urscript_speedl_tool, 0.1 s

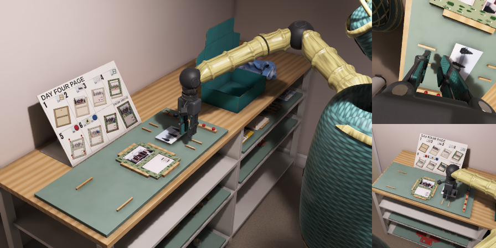R 35 962 1549, -1 100 0, -83 -1 56, 27. Camera 1044, 1 52 86, 100 -3 0

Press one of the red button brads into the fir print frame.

speedl(in_tool([-0.220, -0.066, -0.003, 0.00, 0.00, 0.00]), a=5)
rq_move(194)
